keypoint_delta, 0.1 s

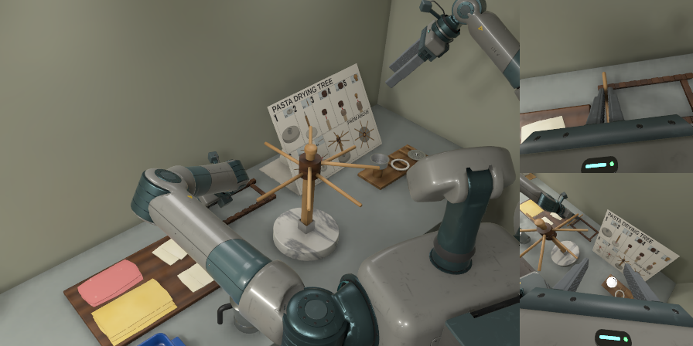R 364 741 1400, -59 79 17, 28 0 96, 85. L -176 1121 1284, -38 81 45, 77 0 64, 9. Base. Camera 1156, 0 61 79, 100 1 0

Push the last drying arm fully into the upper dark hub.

R500500499500499501500499501 L515455497483498489499499497 B500500500
